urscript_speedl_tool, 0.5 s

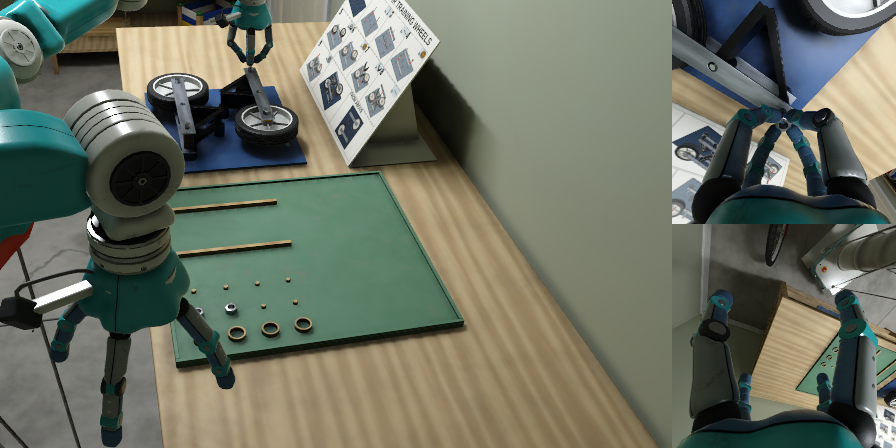R -124 503 439, -1 100 0, 12 0 99, 126, tips 0 -73 123, 72 0 123, 0 72 123, -72 0 123. L -123 721 1497, -1 100 0, -99 -1 -13, 13, tips 0 13 122, 13 0 122, 0 -13 122, -13 0 122. Base. Camera 1677, 5 61 79, 100 -9 0

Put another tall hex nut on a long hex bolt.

speedl(in_tool([0.000, 0.000, 0.000, 0.00, 0.00, 0.00]), a=5) # right
rq_move(0) # right
set_thumb([0.000, 0.000, 0.000]) # right
set_index([0.000, 0.000, 0.000]) # right
set_middle([0.000, 0.000, 0.000]) # right
set_ring([0.000, 0.000, 0.000]) # right
speedl(in_tool([-0.001, 0.000, 0.002, 0.01, -0.01, 0.00]), a=5) # left
rq_move(254) # left
set_thumb([0.000, 0.000, 0.000]) # left
set_index([0.000, 0.000, 0.000]) # left
set_middle([0.000, 0.000, 0.000]) # left
set_ring([0.000, 0.000, 0.000]) # left
set_base([0.000, 0.000, 0.000])
